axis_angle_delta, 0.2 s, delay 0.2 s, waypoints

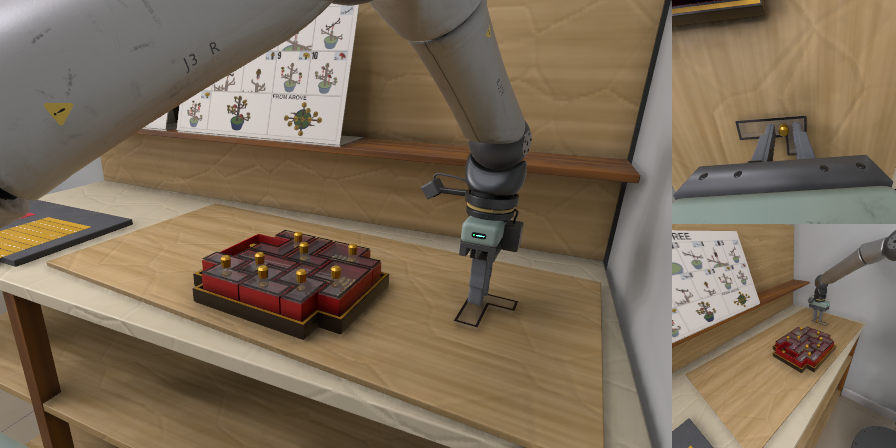R 619 -270 37, 0 0 -100, 100 -10 0, 24. Base. Camera -2 -312 346, 86 38 -33, 41 -91 1

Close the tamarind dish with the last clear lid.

position: 0.0 0.0 -0.3; rotation: -0.85 -0.47 -0.22 0.2; gripper: 0.0
base: 0.0 0.0 0.0
